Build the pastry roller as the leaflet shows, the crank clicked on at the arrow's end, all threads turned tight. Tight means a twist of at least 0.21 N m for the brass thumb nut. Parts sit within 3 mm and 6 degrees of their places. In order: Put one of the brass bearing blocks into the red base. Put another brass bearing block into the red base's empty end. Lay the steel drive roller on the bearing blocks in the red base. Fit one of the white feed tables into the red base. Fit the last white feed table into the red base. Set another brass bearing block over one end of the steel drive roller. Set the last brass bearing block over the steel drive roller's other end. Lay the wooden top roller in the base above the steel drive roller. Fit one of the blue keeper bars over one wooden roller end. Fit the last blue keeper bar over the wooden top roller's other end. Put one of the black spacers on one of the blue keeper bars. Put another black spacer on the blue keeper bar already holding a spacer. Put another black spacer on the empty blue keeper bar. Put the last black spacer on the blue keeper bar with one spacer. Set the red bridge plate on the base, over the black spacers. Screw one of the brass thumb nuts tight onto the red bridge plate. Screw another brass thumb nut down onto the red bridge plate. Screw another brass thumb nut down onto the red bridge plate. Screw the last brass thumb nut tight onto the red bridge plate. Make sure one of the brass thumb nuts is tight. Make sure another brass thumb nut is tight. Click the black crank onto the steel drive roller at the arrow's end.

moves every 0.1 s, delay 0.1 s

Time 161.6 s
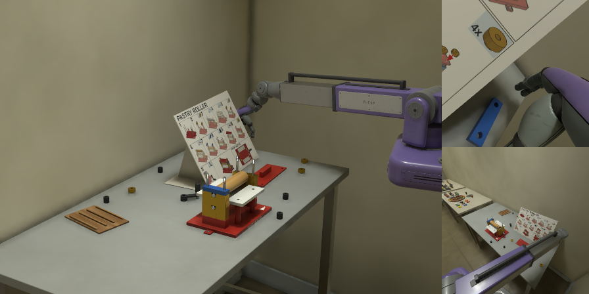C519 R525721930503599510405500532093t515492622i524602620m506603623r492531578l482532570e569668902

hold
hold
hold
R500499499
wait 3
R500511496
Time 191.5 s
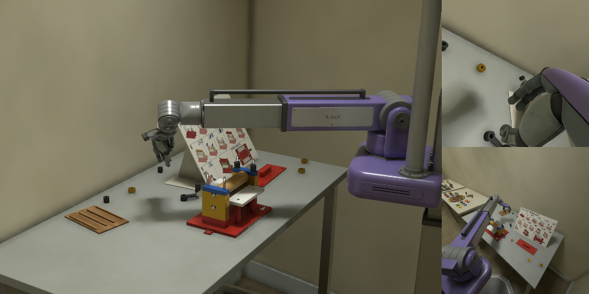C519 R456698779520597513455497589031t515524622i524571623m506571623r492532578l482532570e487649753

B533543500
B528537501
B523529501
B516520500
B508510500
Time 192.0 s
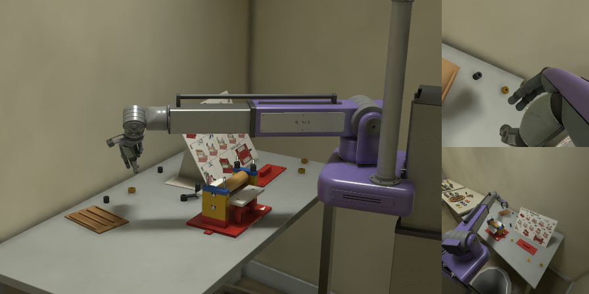C519 R433698764520597513455497589031t515524622i524571623m506571623r492532578l482532570e465648738

hold
hold
hold
hold
R488511511502493497500
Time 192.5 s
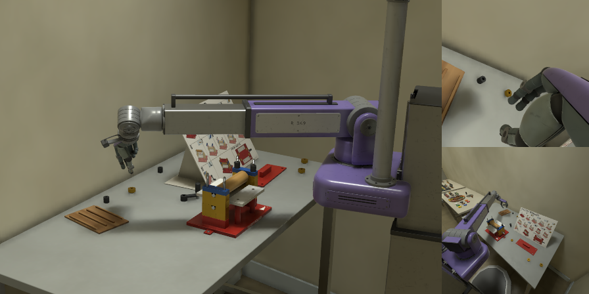C519 R431697763520597513455497589031t515524622i524571623m506571623r492532578l482532570e462648736

R476523522503486494500
R469529527504483493500
R469529526504482494500
R470529527504482494500
R469529527505482494500
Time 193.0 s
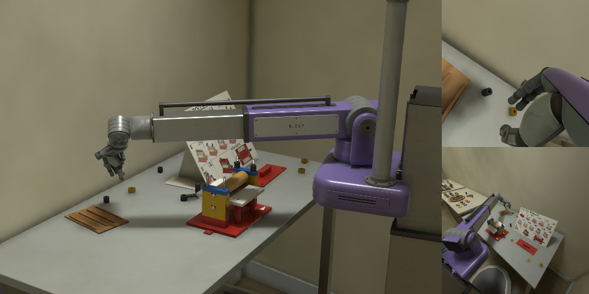C519 R419708773525594522436498577031t515524622i524571623m506571623r492532578l482532570e452658744

R472527524505484495500
R477522520504486496500
R487513513502491498500
R496504506501496500500
hold
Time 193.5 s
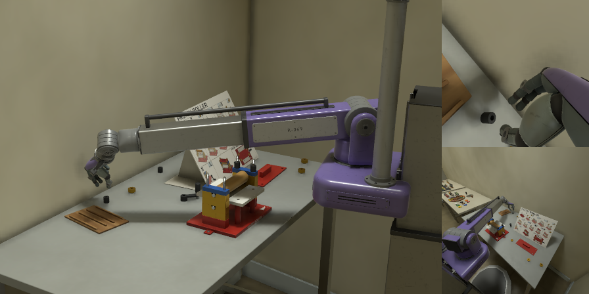C519 R406720784527590535419501559031t515524622i524571623m506571623r492532578l482532570e443670753

hold
R501499500
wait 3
R501498499
hold
hold
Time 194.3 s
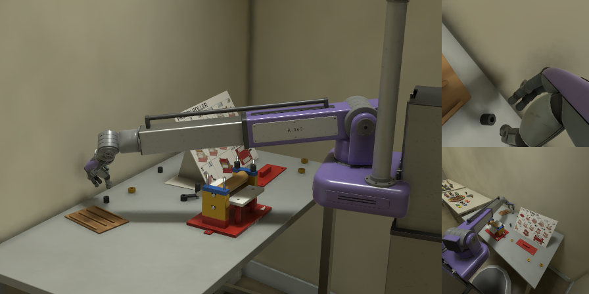C519 R406720784526590536419500558031t515524622i524571623m506571623r492532578l482532570e443670753

R502499501
hold
R502506502
R502518503
R503525504
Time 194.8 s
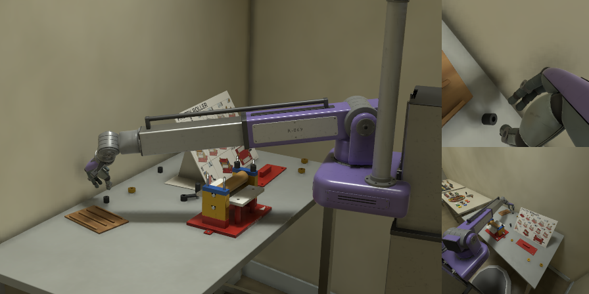C519 R406722784526590536419500558031t515524622i524571623m506571623r492532578l482532570e443671753

R504525504
R504519505
R505516505
R504510505
hold
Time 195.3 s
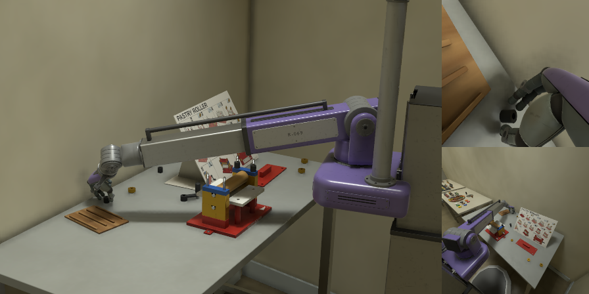C519 R408734786526590536419500558031t515524622i524571623m506571623r492532578l482532570e444681754

hold
Rt500502500m500498500
Rt500505500i500497500m500495500
Rt500505500
Rt500505500m500495500
Rt500505500i500496500m500495500
Rt500504500i500496500m500495500
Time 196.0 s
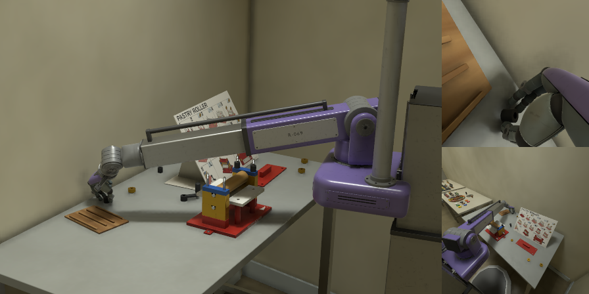C519 R408734787525590536419500558023t515529622i523569623m506566623r492532578l482532570e445682755

Rt500504500i500495500m500495500
Rt500504500i500495500m500495500
Rt500504500i500494500m500495500
Rt500499500i500494499m501500500
Rt500501499i500498500m500498499
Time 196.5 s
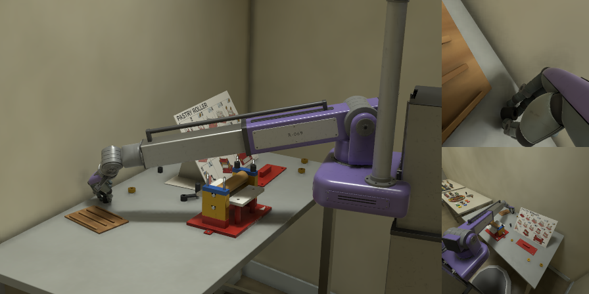C519 R408734787525590536419500558013t515534623i523565623m506560624r492532578l482532570e445682755

Rt501509497i500496500m500495498r500499499l501500500
Rt502517494i499494499m499492497r500499496l501499497
Rt502520492i499491498m499490496l502499496
R502497500r500499496
R507485498i499490498r500499496l502499496
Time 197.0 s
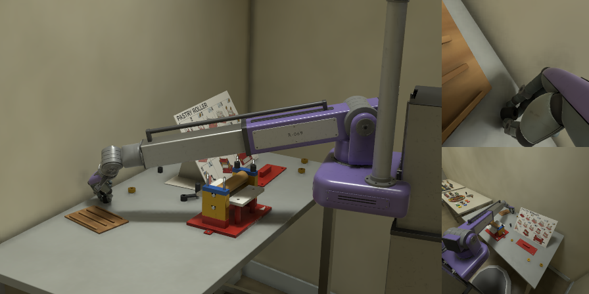C519 R408734787525590536419500558010t515535622i523563623m506558623r492531576l483531567e445682755

R513472495500501500500r500499496l501499496
R525465488500503500500t504516494i498489497m500495498r500499496l501499496
R536466483500506500500r500499496l501500496
R544469479500507500500m501496498r500499496
R546470478500507500500
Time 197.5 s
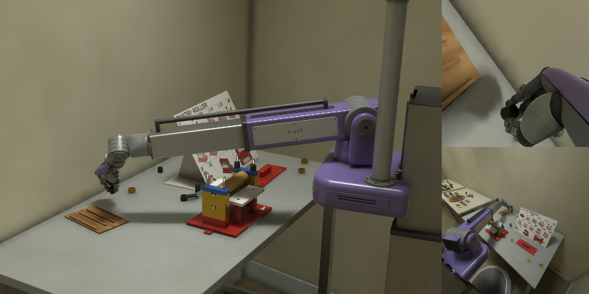C519 R417722782527590535421500562007t514537621i525564623m505554622r492529571l484530561e453672750

R548471477500507499500i497487497r500499496l500500498
R548471477500507499500
R548473477500507499500i497485496r500500496
R548473477500507500500l500501499
R548474477500507500500
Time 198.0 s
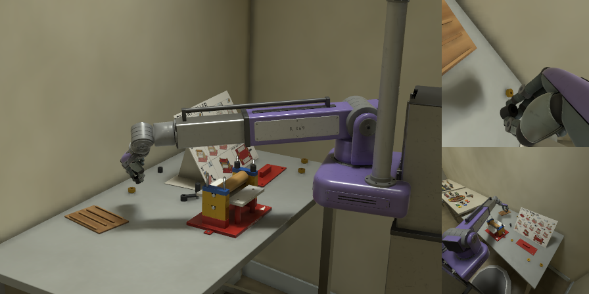C519 R441708770530590531429500570006t515538621i524564623m506553621r492528567l483530558e473659739

R548474477500507499500m499498499r499500497
R548475476499507499500
R548476476499508499500
R550477476500508499500
R550477476500508499500
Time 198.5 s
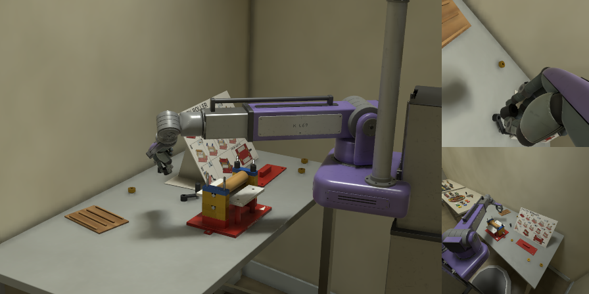C519 R465695757534590527438500578006t515538621i525564623m505554621r492528564l483531557e493649729

R550479476500508499500
R549482477500507499500
R543491479500506499500t505515494
R535499483500505499500
R521502490500504499500
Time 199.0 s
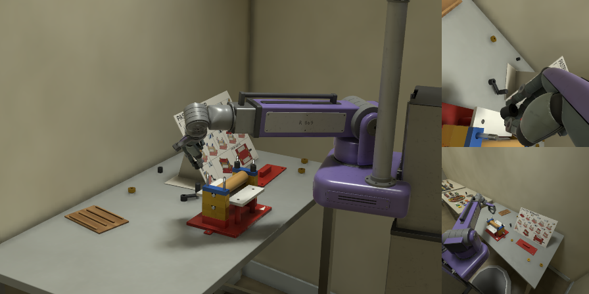C519 R489686745537590523448499585006t515538621i525564623m505554621r492528564l483531557e512642719

hold
Rt504513495i497486496m501500500
Rt504510496i497488497m501502501
hold
R500500500
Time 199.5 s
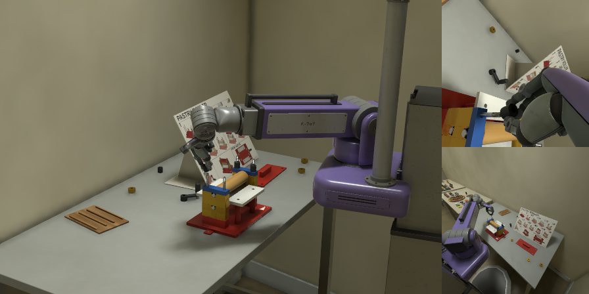C519 R495687742538590522451500587006t516537621i524564623m506554622r492528564l483531557e516642717

R498500499i498487497 B499498500
R496499497 B497495500
R495499495 B496492500
R494499494 B495490500
R492499492t502509497 B495489500
